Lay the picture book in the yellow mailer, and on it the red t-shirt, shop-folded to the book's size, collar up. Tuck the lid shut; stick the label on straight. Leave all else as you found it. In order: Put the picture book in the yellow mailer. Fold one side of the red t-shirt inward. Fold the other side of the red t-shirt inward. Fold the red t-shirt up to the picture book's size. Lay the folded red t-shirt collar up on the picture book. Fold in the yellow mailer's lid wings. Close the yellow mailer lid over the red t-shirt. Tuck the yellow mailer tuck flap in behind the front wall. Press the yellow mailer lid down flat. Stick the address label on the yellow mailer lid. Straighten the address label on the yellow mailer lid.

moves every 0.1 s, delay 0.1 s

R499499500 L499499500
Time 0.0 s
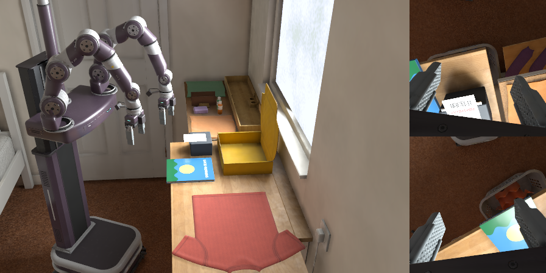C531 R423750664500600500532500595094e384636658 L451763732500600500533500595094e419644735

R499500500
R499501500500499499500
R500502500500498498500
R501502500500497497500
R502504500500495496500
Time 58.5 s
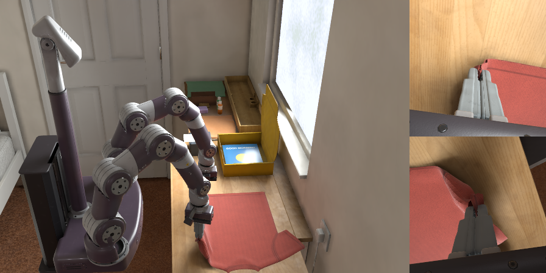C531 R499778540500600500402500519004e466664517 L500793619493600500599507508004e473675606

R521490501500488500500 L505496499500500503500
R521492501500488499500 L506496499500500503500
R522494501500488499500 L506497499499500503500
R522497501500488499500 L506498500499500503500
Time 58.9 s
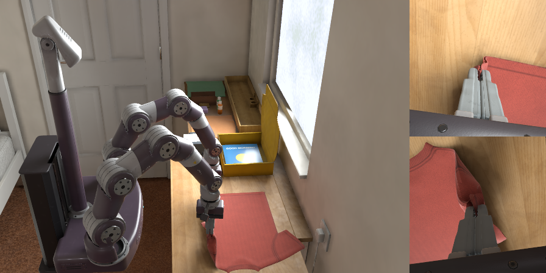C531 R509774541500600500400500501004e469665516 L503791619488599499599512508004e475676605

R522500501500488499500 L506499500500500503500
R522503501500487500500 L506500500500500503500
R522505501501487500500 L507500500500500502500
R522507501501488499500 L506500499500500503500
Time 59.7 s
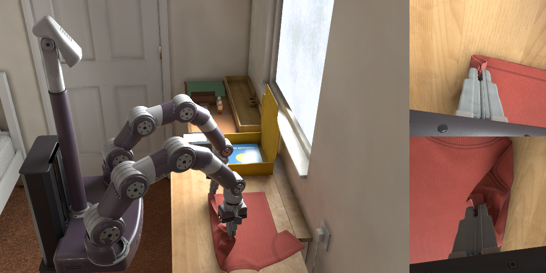C531 R528779543499600500406499465004e481676518 L509792620479598498598521508004e480682606

R517515500501490499500 L505504500500500502500
R515516500500491499500 L504504500500500502500
R512517500500493499500 L503504499
R510518500500495499500 L502504499500500501500
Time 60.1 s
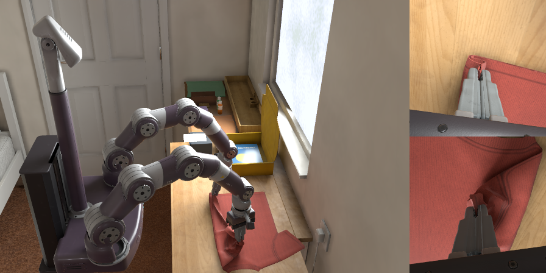C531 R536787543500600500413500451004e487684519 L512794620476597498597525508004e483686606

R507516500501496499500 L501503499
R505514500501497499500 L501503500
R503511499500498499500 L500502499
R502509499 L500502499500500501500
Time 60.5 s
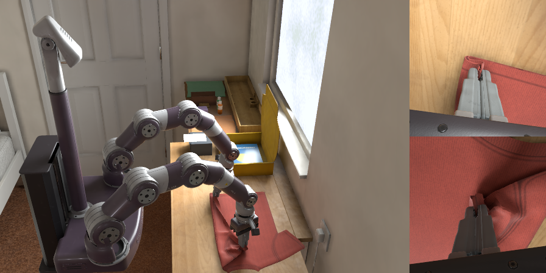C531 R539794544500600500415500447004e491691520 L513796620475597498596525508004e484688606

R501506500500499500500
R500503500
R499501499
hold
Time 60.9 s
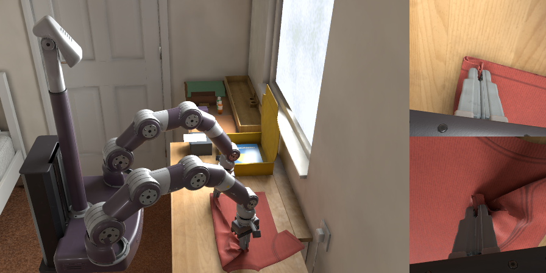C531 R540797544500600500416500446004e492694520 L513797620474597497596526508004e485689606

hold
hold
R500499500500500500510 L501500499500500500510
R501499501500500500518 L502499499500500500518
R503499502 L504498500
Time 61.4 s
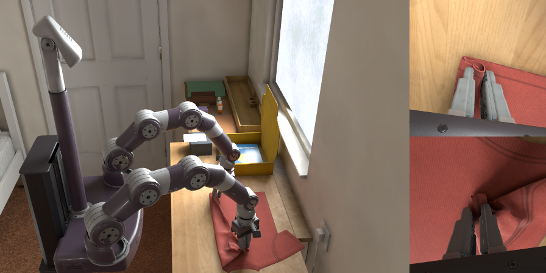C531 R540796544500600500416500446022e492694520 L513797620474597497596526508022e485690606

R504498502 L505498500
R505497502 L505499499
R505498503 L506498499
R505498503 L506498500
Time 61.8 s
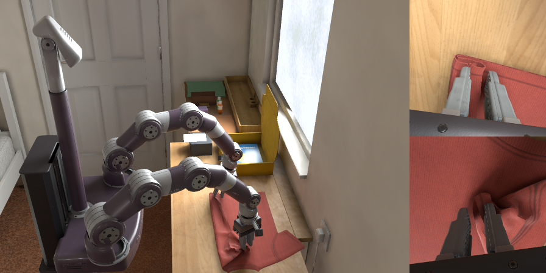C531 R542796545500600500416500446022e492696521 L516797621474596497596526508022e486691606

R505498503 L506498500
R505498503 L506498499
R505498502501500499503 L506498499
R505498502 L506498500
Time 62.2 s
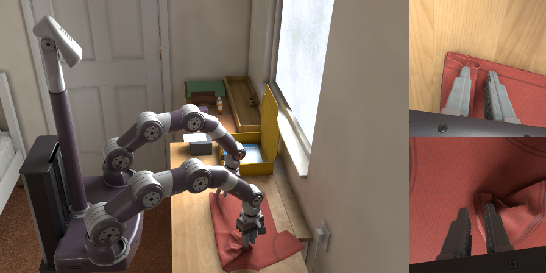C531 R545795547500600500416500446022e493698522 L519796621474596497596526508022e487692606

R505498503500500500500 L505498500
R504498502 L504499499
R502499501 L503499499
hold
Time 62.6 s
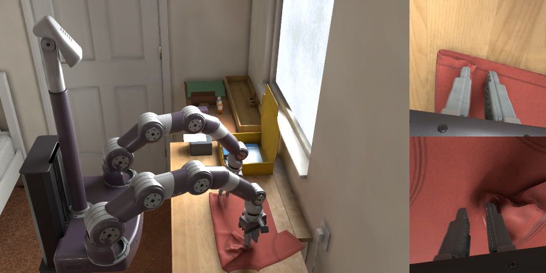C531 R547795548500600500416500446025e494700522 L522796621474596497596526508022e488694606

hold
R499499499
hold
R500498499 Le503496500
R499495499 L500495499501500498500
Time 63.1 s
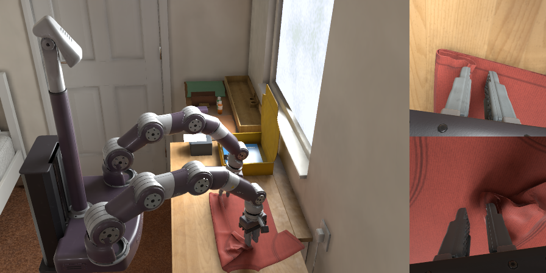C531 R547795548500600500416500446025e494701522 L522796621474597497596526508022e488694606

R498492499500500500504 L500491499501500496504
R497485497 L499484499501500493500
R495477496500499500504 L499477500501500490505
R494472494 L500471500501500488500
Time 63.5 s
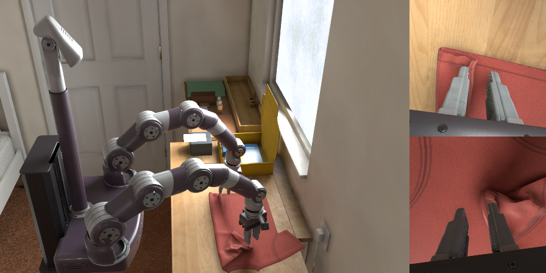C531 R547790548500600500416500446033e493698522 L522791621482598499598518508031e486688605

R494470492500501500500 L500468499501500487500
R494468490500504500500 L499467499501500490500
R493468487500506501500 L498467500500500494500
R492468483500508501500 L497467501
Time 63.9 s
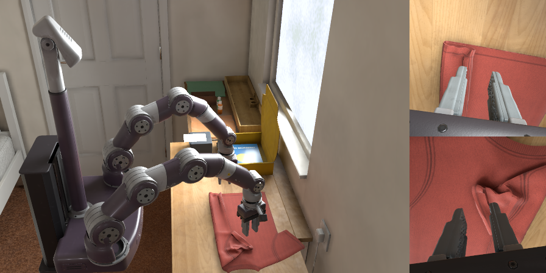C531 R544777544501600500414501449033e490686519 L522778621499600501600501508031e477673604

R492469478500510500500 L496467502
R492468473500511500500 L496467503500500500500
R491468470500511501500 L495468503
R491471469500511501500e491474483 L495471503e494494499
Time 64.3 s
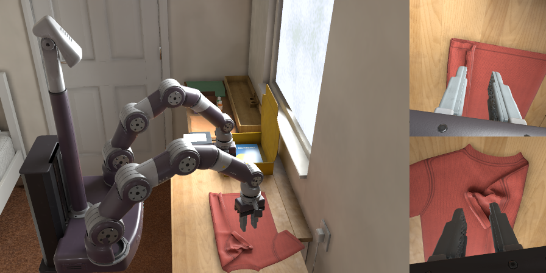C531 R541763535501600501407501462033e485674513 L521764623501600500600499508031e470665602

R492476471499509501500e497486491 L495475504e492488499
R494483479499506501500 L496482503
R496489487500504500500 L498490501
R498495493 L499495500
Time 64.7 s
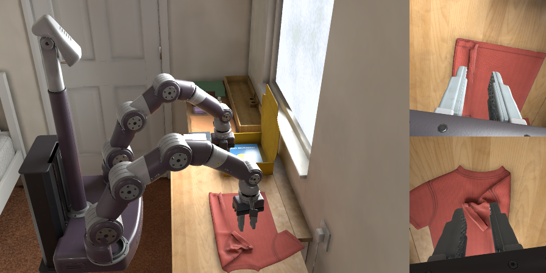C531 R539754524500600501404501473033e480666506 L519754624501600500600499508031e465659602

R499498497 L499498500
hold
hold
B501500500
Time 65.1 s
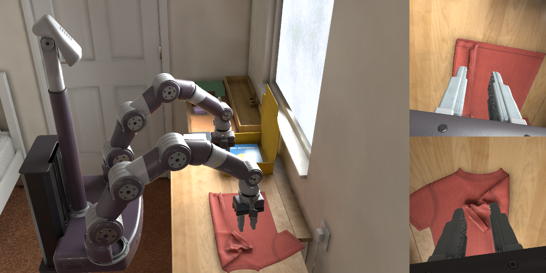C531 R539753523500600500403500474033e479665505 L519754624500600500600500508031e465659602

B507500500
B519500500
B532500501
B543500501
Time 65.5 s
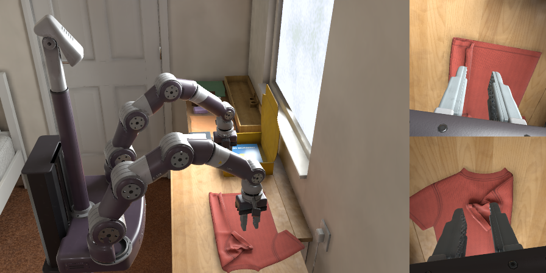C531 R543753524501600500403501474033e483665505 L523753625501600500600499508031e469659602

B550500501
B552500501
B552500500
B548500500
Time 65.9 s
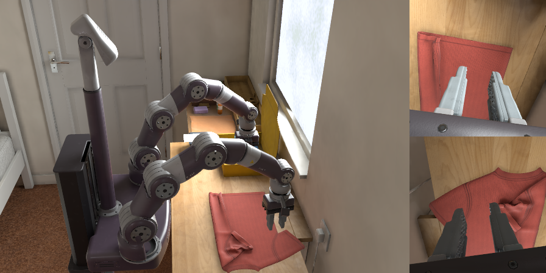C531 R567754526500600500403500474033e504665507 L547754627500600500600500508031e489659604

B540500501
B528500501
B515500500
hold
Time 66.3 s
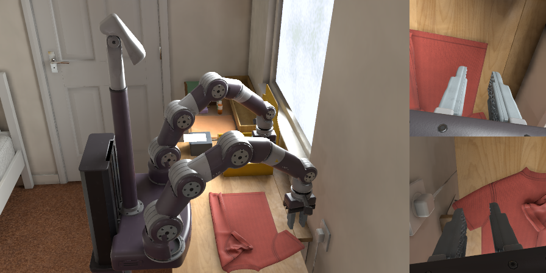C531 R582754527500600500403500474033e521664508 L562754628500600500600500509031e506659605

hold
hold
hold
hold
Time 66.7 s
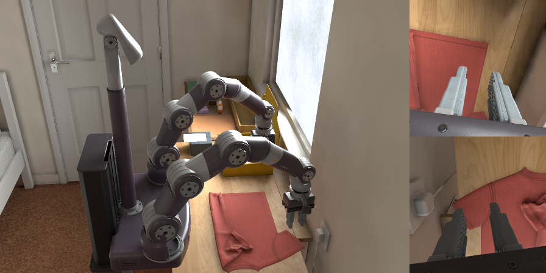C531 R581753527500600500403500474033e522664508 L561753628501600500600499509031e508659605

hold
R498499499
hold
hold
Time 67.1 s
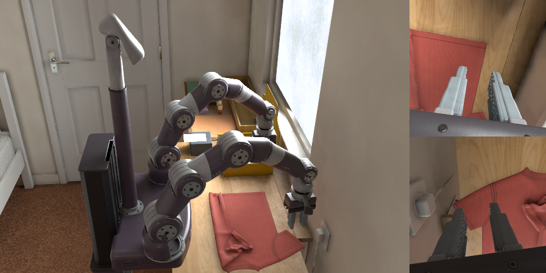C531 R582753527500600500403500474033e523665508 L562754628500600500600500509031e508659605

hold
R500501502500501500500 L500502499
R500503506500503500500e505498505 L500505498e502503500
R499506511500505500500 L499509498
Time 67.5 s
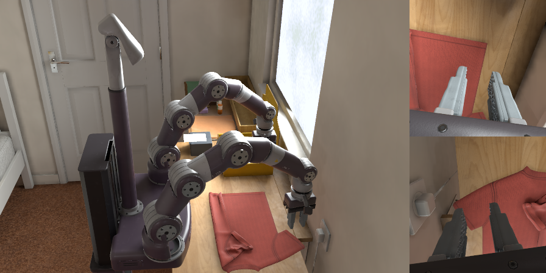C531 R582754528500600500403500475033e523665509 L562755628500600500600500509031e508659605

R500509517500507500500 L499514497
R501514523500510500500 L500521496
R501518526500512500500 L501525496
R501521526500513500500 L500527496
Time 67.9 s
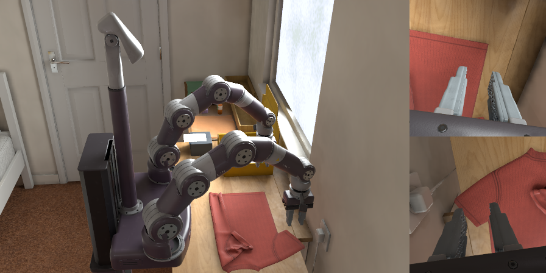C531 R582759537500600500401500488033e526667513 L562762627500600500600500509031e511662606

R502521524501513499500 L500526496500500500497
R502522521501513499500 L500525496500500500497
R502523519501513500500 L500524497
R502524516500513500500 L500524497
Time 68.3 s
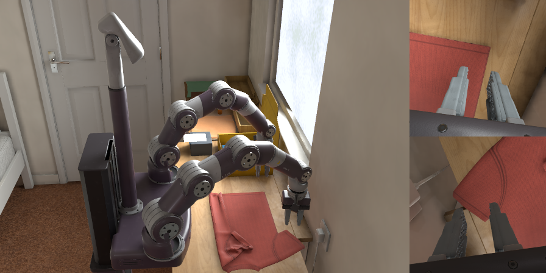C531 R584769547500600500400500508033e529675520 L563774626500600500600500509028e516669607

R503525514500513500500 L500525497
R503525511501512499500 L499524497
R503527509501510499500 L499524497
R503528507501508499500 L499523498
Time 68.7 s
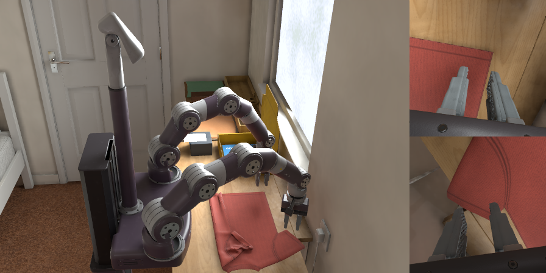C531 R585781554500600500404500527033e533685525 L563786625499600500600501509028e520675608

R503529506500507500500 L499522498
R504525504500506500500 L499518498
R503520501501504499500 L500514499
R501513500501502499500 L499508499
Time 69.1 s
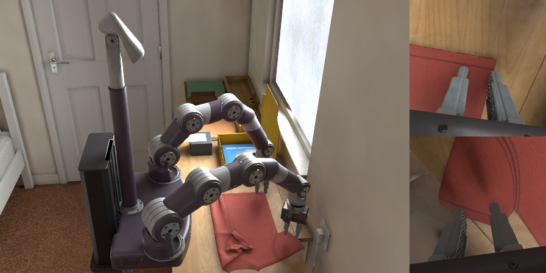C531 R587793556499600499407500536033e536697529 L563796625500600500600500509028e524682609

R500507499500502499500 L498504499
hold
R499500499
L500499499
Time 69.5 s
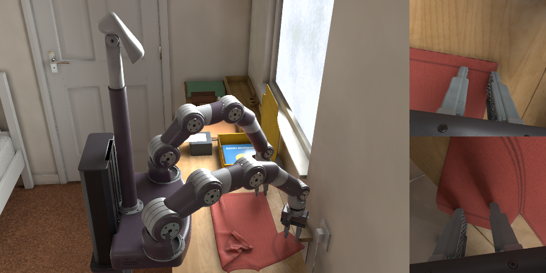C531 R588796556500600499408501538033e537700529 L563798625500600500600500509028e525684610

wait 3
R499500499 L499499499
R499501499 L499500499
R499502499 L499501499
R499502499 L499502499
